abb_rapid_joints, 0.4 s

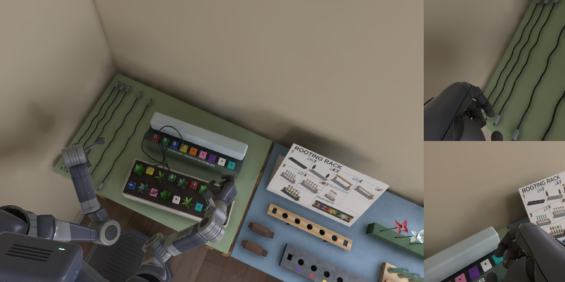R joints -14 29 43 120 12 -92 30, 520 -259 302, 48 56 -67, 76 -65 0, 13, tips 18 27 106, 17 67 108, 6 43 74, -10 40 66, -21 39 60. L joints -54 42 72 116 -57 -99 16, 395 265 177, -14 -19 -97, -47 -85 24, 12, tips 17 -28 107, 18 -66 108, 7 -44 75, -10 -40 66, -21 -39 59. Torso joints 626. Base. Camera 200 -272 1477, 36 7 -93, 40 -91 8
T_ROB_R: MoveAbsJ [-14.4,28.7,42.7,119.7,12.0,-92.1,30.0], vmax, fine, tool0;
T_ROB_R: g_MoveTo 13.1;
T_ROB_R: Set_thumb [17.5,27.1,106.1];
T_ROB_R: Set_index [17.4,67.0,107.5];
T_ROB_R: Set_middle [6.1,43.4,74.2];
T_ROB_R: Set_ring [-9.5,40.1,66.1];
T_ROB_R: Set_little [-21.4,39.0,59.7];
T_ROB_L: MoveAbsJ [-54.5,41.8,71.7,116.4,-56.8,-99.5,16.1], vmax, fine, tool0;
T_ROB_L: g_MoveTo 11.9;
T_ROB_L: Set_thumb [17.0,-27.9,106.6];
T_ROB_L: Set_index [17.5,-65.9,107.9];
T_ROB_L: Set_middle [6.5,-43.8,74.6];
T_ROB_L: Set_ring [-9.7,-40.4,65.8];
T_ROB_L: Set_little [-21.2,-39.5,59.4];
Set_torso [625.9];
Set_base [0.0,0.0,0.0];

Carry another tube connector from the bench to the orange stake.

T_ROB_R: MoveAbsJ [-23.1,27.8,37.8,120.5,0.7,-87.9,40.5], vmax, fine, tool0;
T_ROB_R: g_MoveTo 13.2;
T_ROB_R: Set_thumb [17.6,27.2,106.0];
T_ROB_R: Set_middle [6.0,43.4,74.1];
T_ROB_R: Set_ring [-9.6,40.4,66.0];
T_ROB_R: Set_little [-21.1,38.9,59.0];
T_ROB_L: MoveAbsJ [-52.9,37.9,72.6,106.7,-66.9,-98.3,28.2], vmax, fine, tool0;
T_ROB_L: g_MoveTo 11.7;
T_ROB_L: Set_thumb [17.2,-28.5,106.3];
T_ROB_L: Set_index [17.5,-66.5,107.9];
T_ROB_L: Set_middle [6.5,-43.8,74.7];
T_ROB_L: Set_ring [-9.8,-40.4,65.4];
T_ROB_L: Set_little [-20.9,-39.5,59.4];
